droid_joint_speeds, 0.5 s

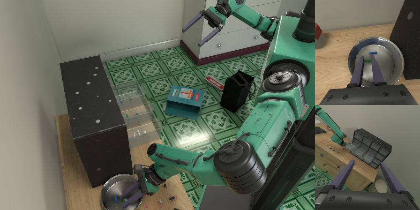R joints 9 57 6 128 -81 60 -45, 408 -81 376, 46 80 -39, 88 -37 29, 80. L joints 62 80 -99 99 -164 51 107, 437 480 28, 54 52 -67, 69 -72 0, 20. Torso joints 749. Camera 174 775 871, 29 -64 -71, -91 -41 -1

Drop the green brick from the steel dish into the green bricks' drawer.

[-0.01, 0.00, 0.01, 0.00, 0.00, 0.00, 0.00, 0.00, 0.10, 0.25, 0.12, 0.32, 0.17, 0.14, -0.23, 1.00, 0.000]
